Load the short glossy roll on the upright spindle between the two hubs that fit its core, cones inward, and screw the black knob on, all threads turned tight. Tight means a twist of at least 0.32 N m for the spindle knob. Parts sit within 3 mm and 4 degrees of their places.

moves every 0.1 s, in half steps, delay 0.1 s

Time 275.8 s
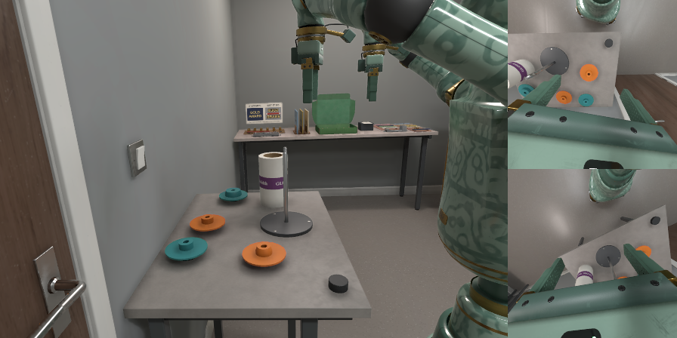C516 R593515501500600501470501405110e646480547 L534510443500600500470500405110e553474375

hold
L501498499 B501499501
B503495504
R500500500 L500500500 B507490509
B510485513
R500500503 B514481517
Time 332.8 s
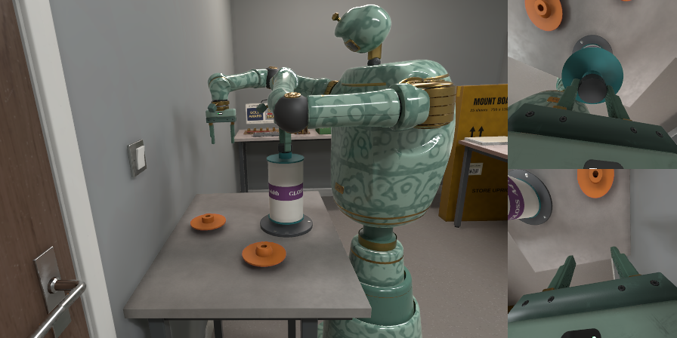C516 R468553550500600500400500504066e521494599 L524553508499600501493499600047e522516437

L500504497499612499500e501508501
L500504497499610499500e500500500
L500504497499610499500e500500500
L500504497499612499500e500498500
L500504497499612499500e500498500
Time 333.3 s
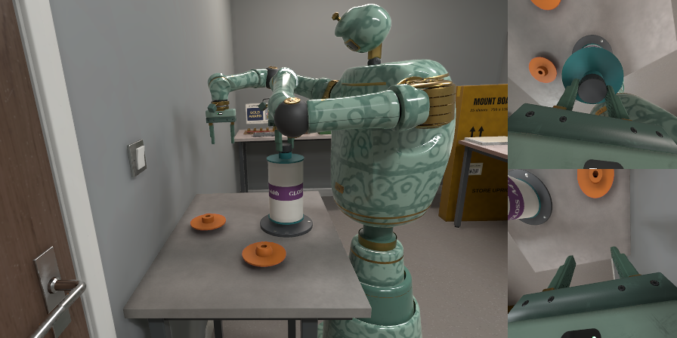C516 R468553550500600500400500504066e521493599 L524554507500600501587500550047e522519437

L500504497499612499500e500498503
L501504499499610499500e500504503
L501504499499610499500e501510504
L501506499499612499500
L501506499499612499500
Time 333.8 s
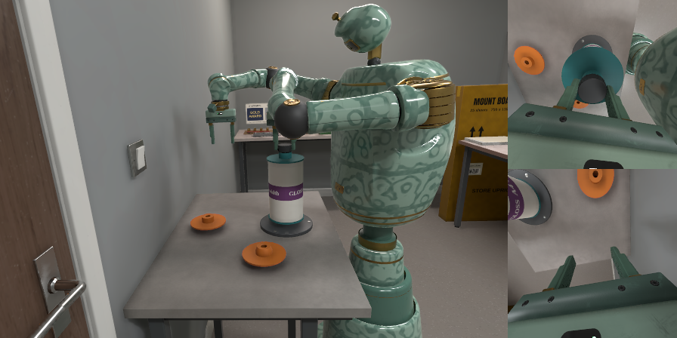C516 R468553550500600500400500504066e521493599 L524554507500600501588501453047e522522438

L501506499499612499500
L501506499499604499500e509546519
L501506499499566499500
L501506499499526499500
hold
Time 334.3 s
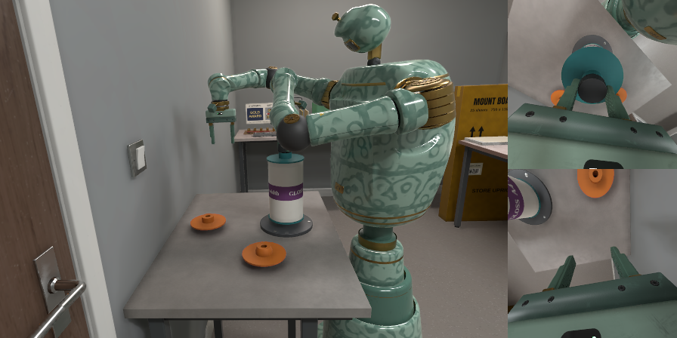C516 R468553550500600500400500504066e521494599 L524554507500600501537501407047e524529441

hold
L501506499497500500511
hold
L501504499
hold
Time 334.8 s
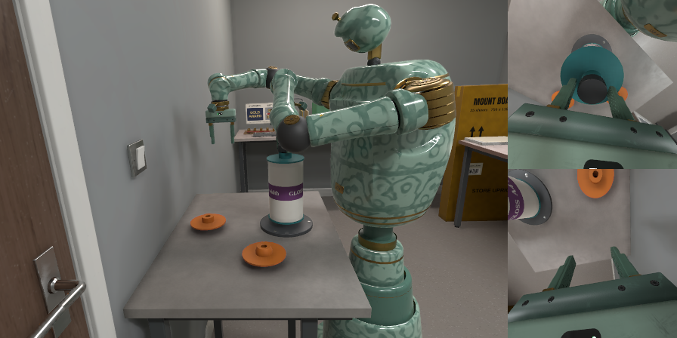C516 R468554550500600500400500504066e521494599 L524555507500600500537500407058e524530441

L503498500500492500500
L503498500500454500500
L501498499500414500500
L501498499500392500500
L501500499500388500500
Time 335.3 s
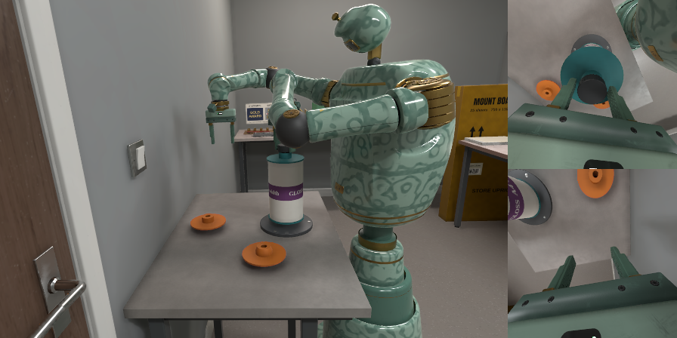C516 R468554550500600500400500504066e521494599 L524554507500600500578499438058e523524439

L500498500501390501500
L500498500500390503500
L501498499500390500500
L501498499500390500500e500452492
L500498500500390500500
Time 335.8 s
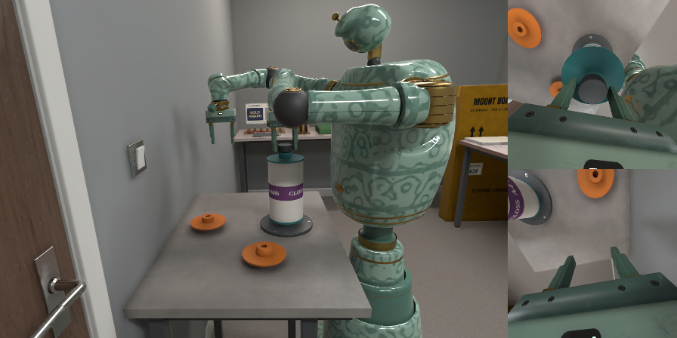C516 R468554550500600500400500504066e521494599 L524554507500600500594500533058e522511435

L500498500500390500500
L503498500500390500500
L503498500499388501500e504464496
L500498500499390501500
L500500500500390500500
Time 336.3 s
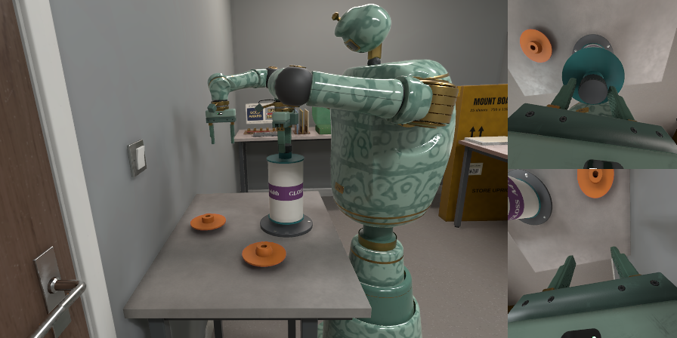C516 R468554550500600500400500504066e521494599 L524554507500600500522500598058e523499435

L500498500501390501500
L503498500500390500500
L501498499500390500500
L501498499499390501500
L500498500499388501500
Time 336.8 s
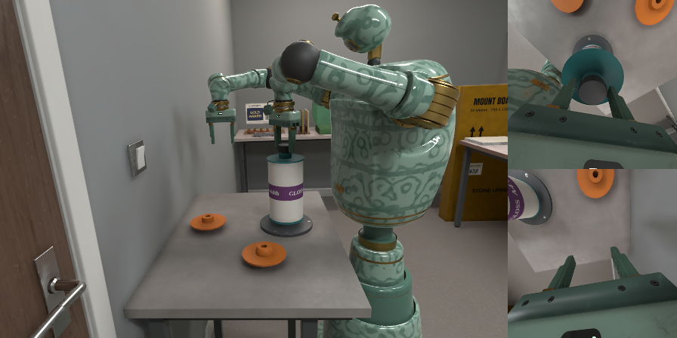C516 R468554550500600500400500504066e521494599 L524554507500600500429500571058e527485436

L501498501500388500500
L503498500500390500500
L501498499500390500500
L500498500500390500500
L500498500500390500500e520470514
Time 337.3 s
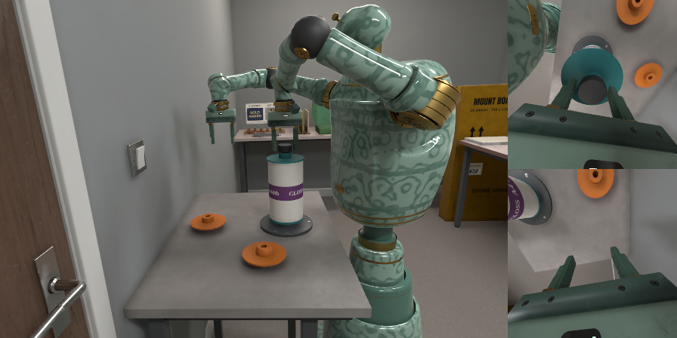C516 R468554550500600500400500504066e521494599 L524554507500600500401500487058e533474439

L501498499500390500500e508488506
L501500499500390500500e500498500
L501500499500390500500e499500499
L501500501500390500500e500500500
L501500501500388500500e500500500
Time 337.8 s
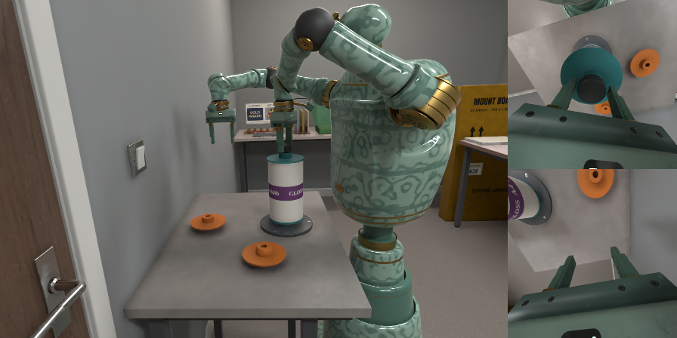C516 R468554550500600500400500504066e521493599 L524554507500600500458500409058e535470441

L501498499500388500500e500500500
L501498499500390500500e500500497
L501498499500390500500e508490506
L501498501500390500500
L501498501500396500500
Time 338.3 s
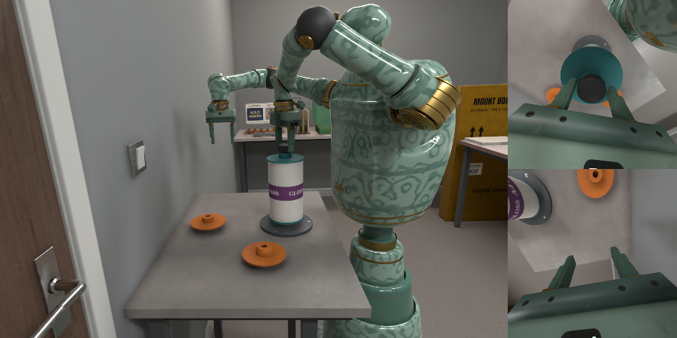C516 R468553550500600500400500504066e521494599 L524554507500600500563500422058e538467443

L501500501500434500500
hold
L499498499500496500500
L500498497500500500486
hold
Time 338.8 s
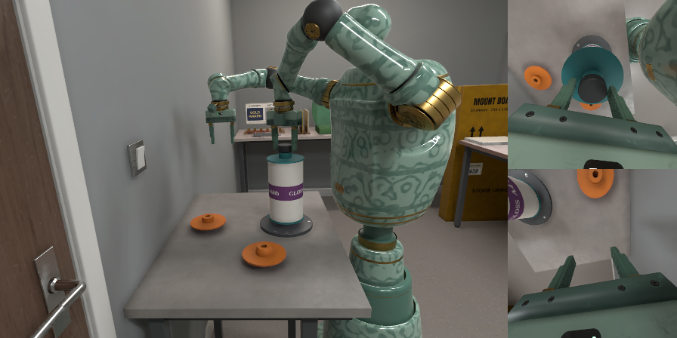C516 R468554550500600500400500504066e521494599 L524554507501600500583499444052e541464445

L503500500
hold
L503500500500508500500
L503500500500546500496
L503500500500586500500
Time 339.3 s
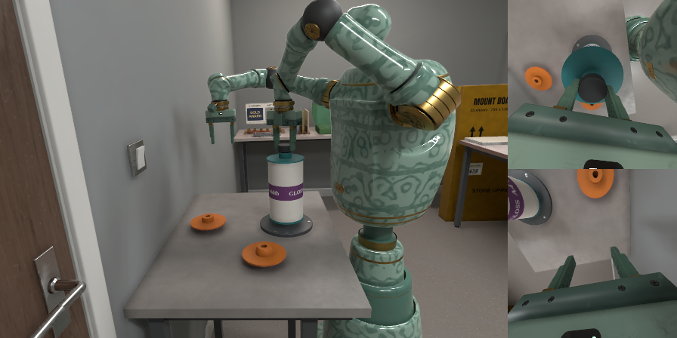C516 R468554550500600500400500504066e521494599 L524554507500600500575499434047e539466444

L503502500500608500500
L503502500500612500500
L504502499500612500500
L504502499500612500500
L504502499501612499500
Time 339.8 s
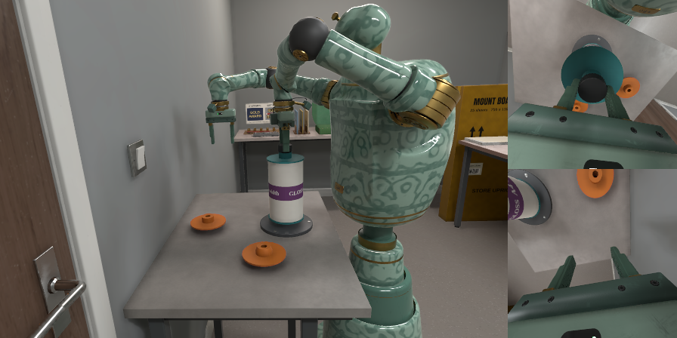C516 R467554550500600500400500504066e521494599 L524554508500600500486500401047e531478438

L503502497501612499500
L503502497501614499500
L504504496501614499500
L504504496501612499500
L503504495500612497500
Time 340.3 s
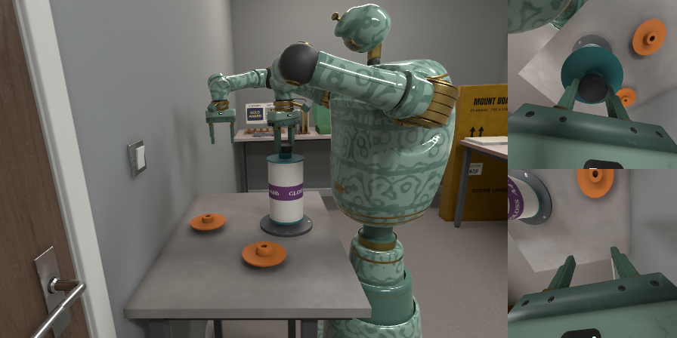C516 R468554550500600500400500504066e521494599 L524554508499600500409499459047e525491435

L503504495500612497500e485562495
L502504496500614497500
L502504496499614499500
L500504494499612499500
L500504494499612499500e494562502
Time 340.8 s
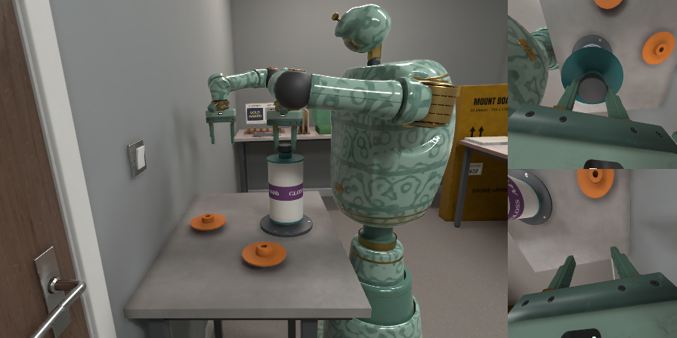C516 R468554550500600500400500504066e521494599 L524554508499600501412499547047e522503435

L500504494499612499500
L499504496499612499500
L499504496499612499500
L499504496499614499500
L497504497499614499500e502526509
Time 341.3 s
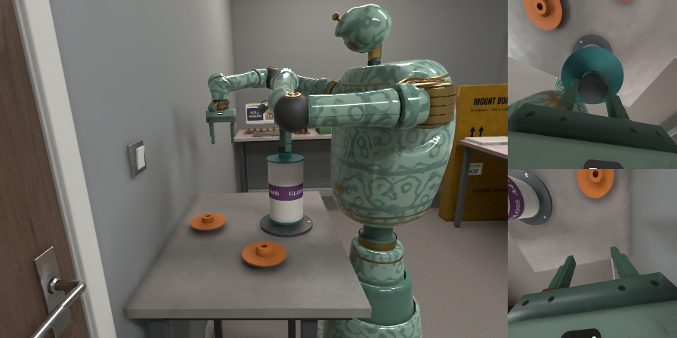C516 R468553550500600500400500504066e521494599 L525554508499600501493499600047e522516436

L499504499499612499500e501512504
L499504499499612499500e501506504
L499504499497612500500e500504503
L499506499497612500500e500500503
L499506499499612499500e500498500
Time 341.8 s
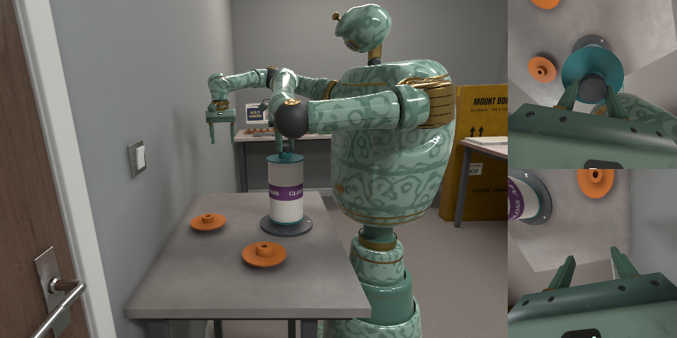C516 R468554550500600500400500504066e521494599 L524554507500600501586500551047e522520437

L500506500499612499500e500498500
L500506500499612499500e500504500
L500506500500614500500e501508504
L500506500500614500500
L500506500499612499500
